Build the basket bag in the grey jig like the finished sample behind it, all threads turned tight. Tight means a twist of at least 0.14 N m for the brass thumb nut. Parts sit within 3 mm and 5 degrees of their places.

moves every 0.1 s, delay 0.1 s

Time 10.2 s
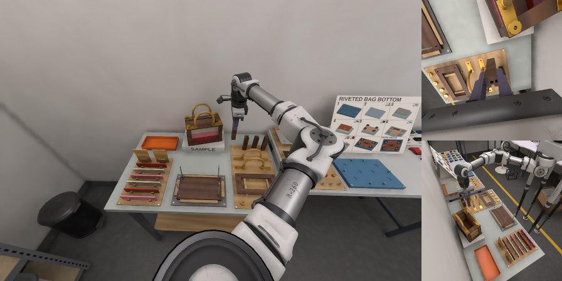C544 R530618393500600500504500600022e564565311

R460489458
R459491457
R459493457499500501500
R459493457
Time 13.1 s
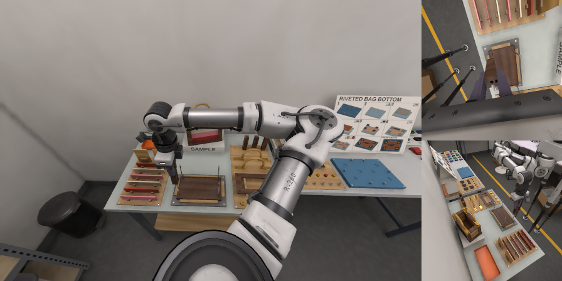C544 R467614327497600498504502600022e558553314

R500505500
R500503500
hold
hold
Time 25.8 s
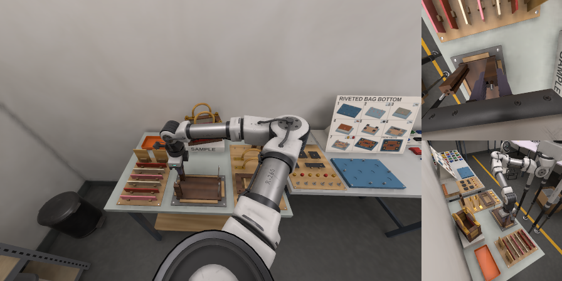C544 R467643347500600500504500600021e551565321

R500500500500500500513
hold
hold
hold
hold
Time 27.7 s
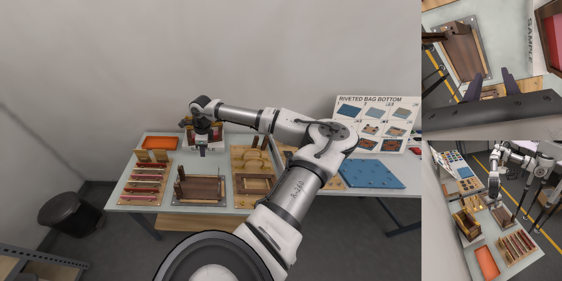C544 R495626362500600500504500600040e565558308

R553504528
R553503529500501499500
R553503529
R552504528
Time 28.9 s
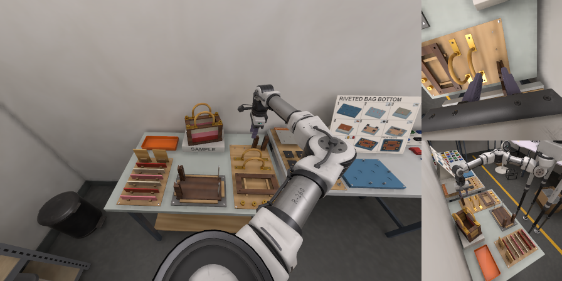C544 R562631397500600499506501600040e568569308

R517514511
R506511505
hold
hold
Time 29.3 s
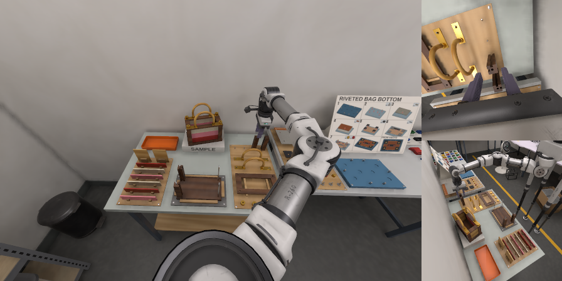C544 R566635400500600500506501600040e566571310

hold
hold
R499507501500499500500
R499514501500497500500
R499521501
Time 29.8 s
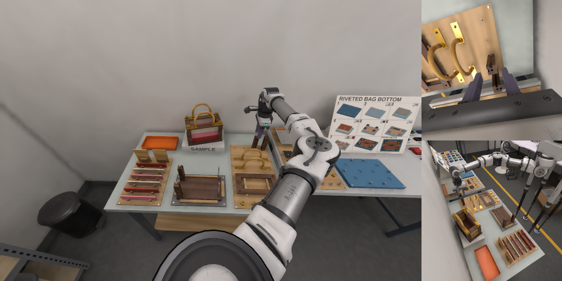C544 R566638400500600500504500600040e566573310

R500522501
R500520500
R500515500
R500509500
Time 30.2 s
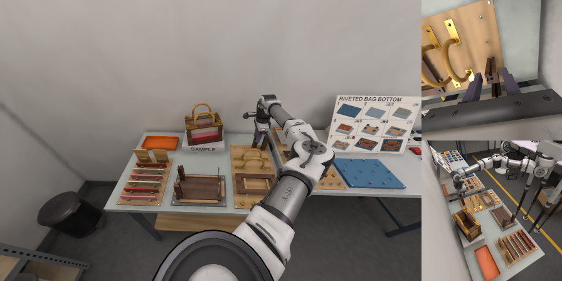C544 R566645400500600500503500600040e565576311

hold
hold
R500500500500500500460
hold
hold
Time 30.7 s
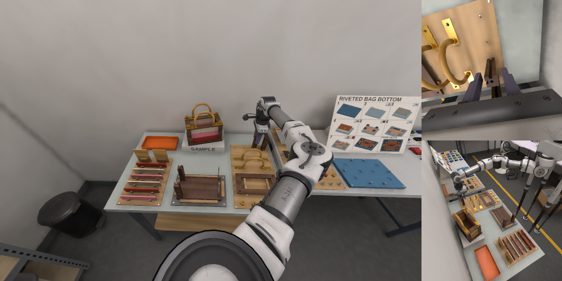C544 R566647400500600500503500600040e565577311

hold
hold
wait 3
R500489500
R499477499
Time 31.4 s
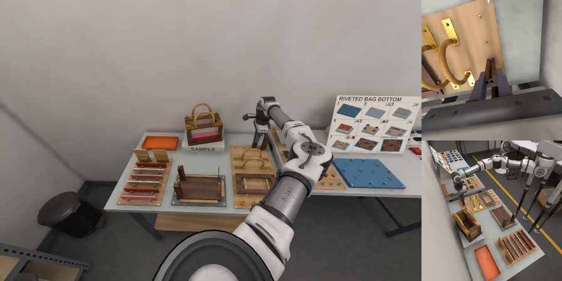C544 R566647400500600500503500600022e565577311

R494463494
R487458487
R479456480
R474460475499500501500
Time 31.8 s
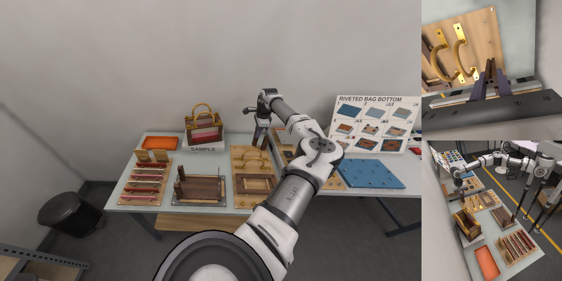C544 R564634398500600500503500600022e568570308

R470465471
R468471468
R465477465498500501500
R463482464
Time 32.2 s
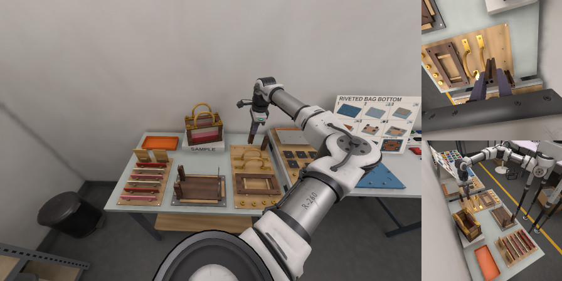C544 R552619387500600500503500600022e573560299

R462486463
R461487462499500501500
R461487462
R461487462499500502500
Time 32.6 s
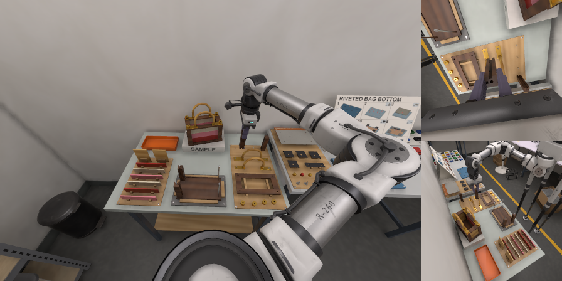C544 R535612370499600499503501600022e577553290

R461487462
R462489463
R462493464499500501500
R465499466498501501500
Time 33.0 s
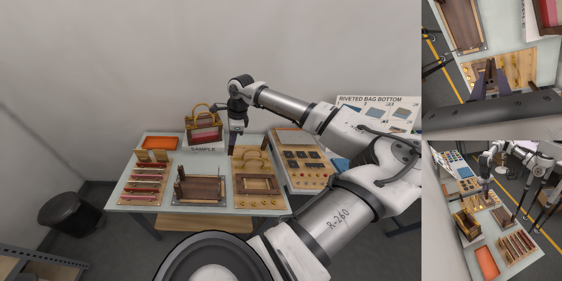C544 R520607355499600499503502600022e578548286

R475507476
R486512487499500501500
R494510496
R498504499
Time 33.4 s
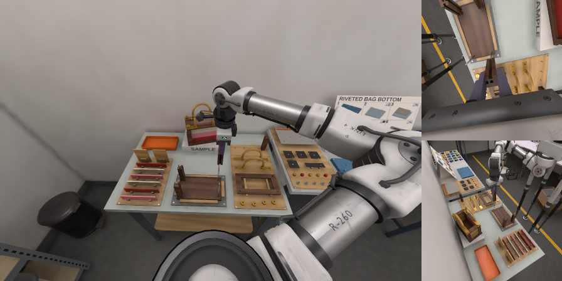C544 R511610346498600497503503600022e578549286

hold
hold
R501501500
R501504500501500500500
R501506500
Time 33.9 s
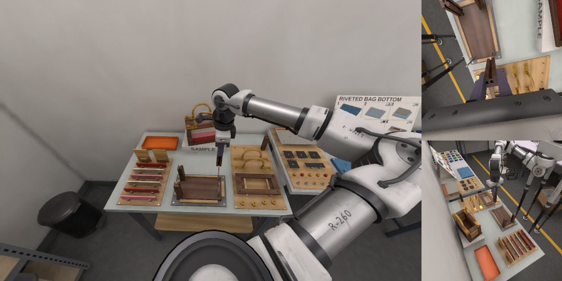C544 R511610346497600497503503600022e578549286

R500506500
R500506500
R500506500
R500506500
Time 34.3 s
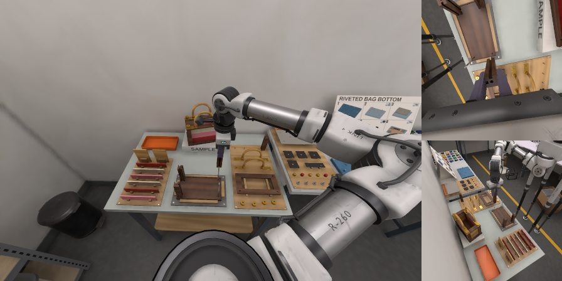C544 R511613346497600498504502600022e578550286

R500506500
R500506500
hold
hold
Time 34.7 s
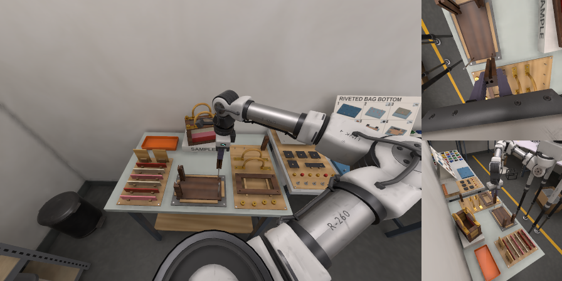C544 R511615346497600498503502600022e578551286

hold
R499509499501500498500
R498519498502500497500
R498528499502500498500
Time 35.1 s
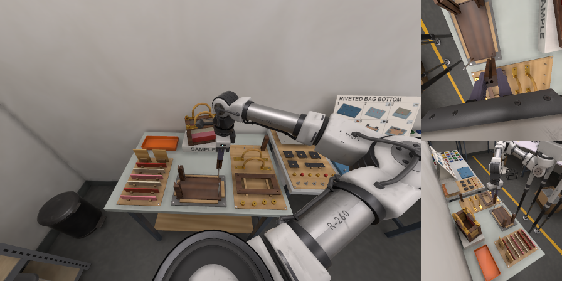C544 R511616346498600498503502600022e578551287

R499533499
R500536499
R501537499
R500534500
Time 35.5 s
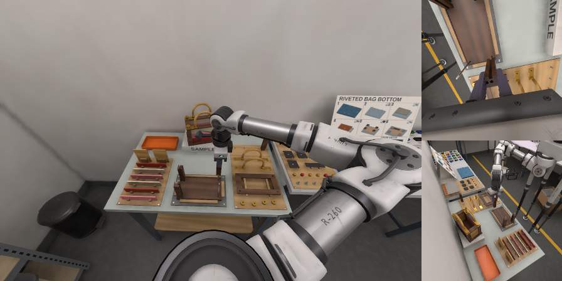C544 R510631346500600500504500600022e579558289

R500530500
R500521500
R501512500
R500504500
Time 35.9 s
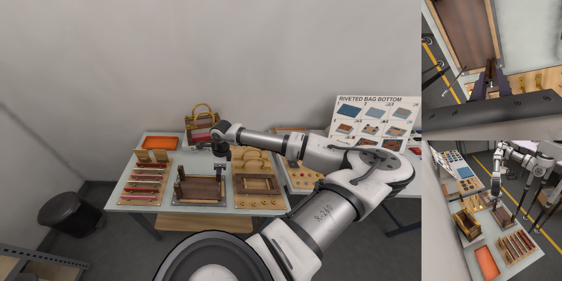C544 R511642346500600500503500600022e579562291

hold
hold
R500500500500500500512
hold
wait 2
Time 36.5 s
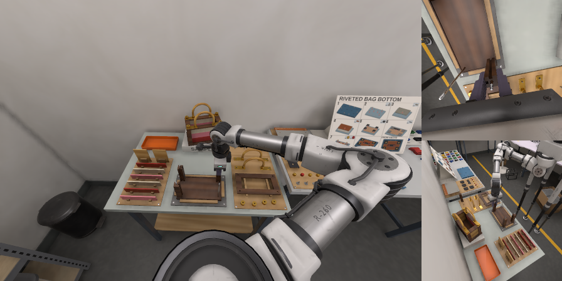C544 R511643346500600500503500600022e579562291

hold
hold
hold
hold
R500488500
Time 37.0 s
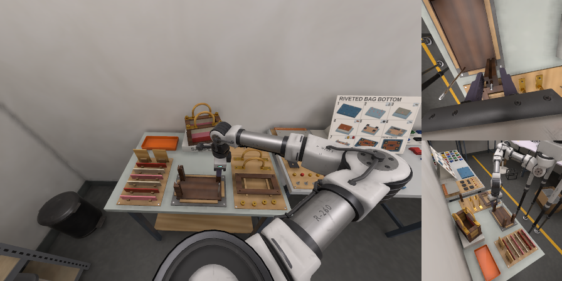C544 R511643346500600500503500600034e579562291

R500474500500500500507e501490495
R503459502
R508454506
R523468518
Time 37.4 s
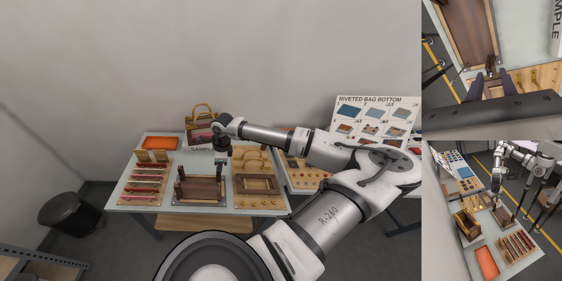C544 R511631346500600500504500600034e579559289

R537488530
R546502536
R548505537
R548505537
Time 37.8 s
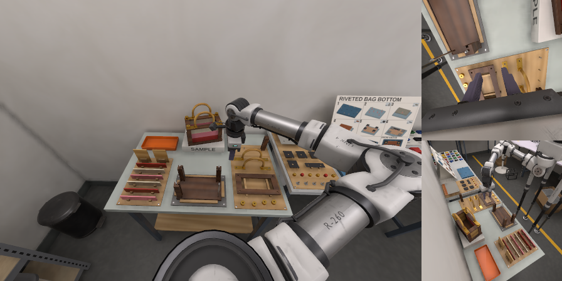C544 R529626360500600500504500600041e580558287

R547505537
R547505537
R548505537501500499500
R548505537
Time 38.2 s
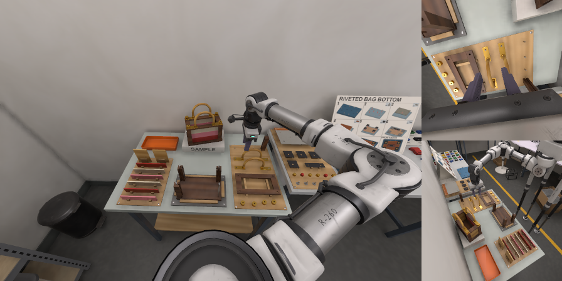C544 R548628375500600499504501600041e579562290

R547505538
R547505538
R547505537
R546505536
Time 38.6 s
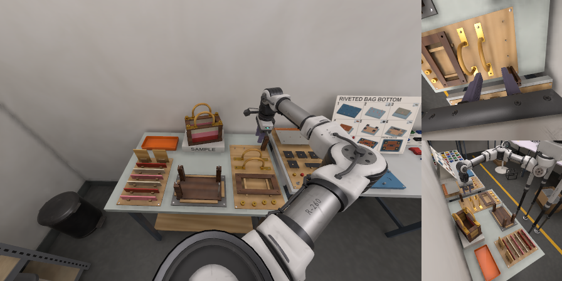C544 R567630389499600499504501600041e574567300

R542506533
R529511524
R516515514
R507511506
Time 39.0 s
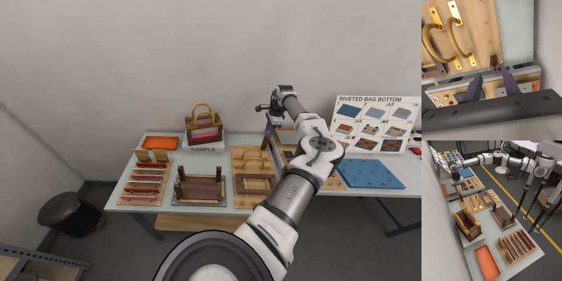C544 R579633399499600499504501600041e567571309

hold
R500500501
hold
hold
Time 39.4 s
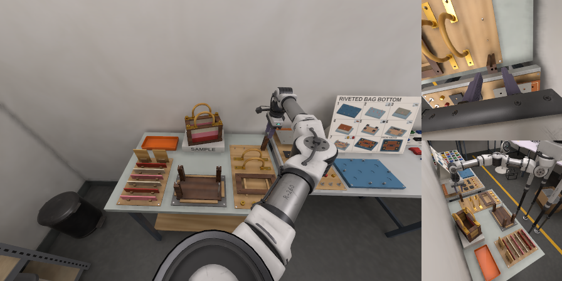C544 R580636400500600500504500600041e565572311

hold
R499507501
R499515501
R499521501
R500521500
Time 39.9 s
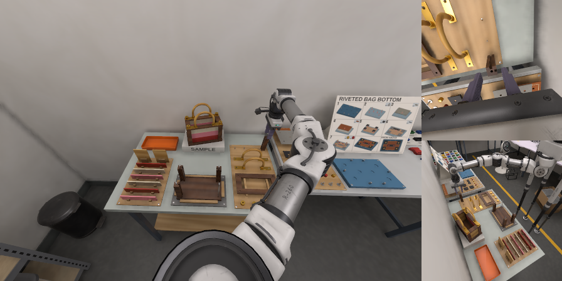C544 R580638400500600500503500600041e565574311

R500519500
R500516500
R500510500
hold
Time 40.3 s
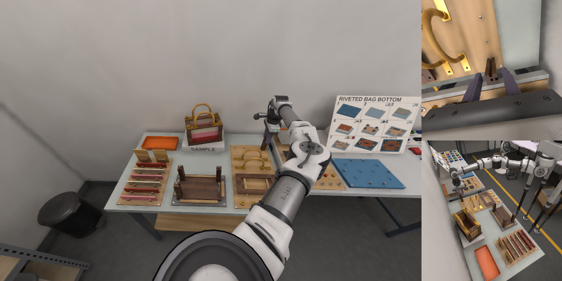C544 R580646400500600500503500600041e565578312

hold
R500500500500500500460
R500500500
hold
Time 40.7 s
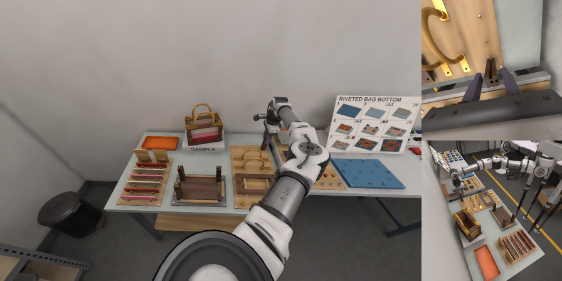C544 R580647400500600500503500600040e565578312

hold
hold
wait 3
R500489500
R499476499
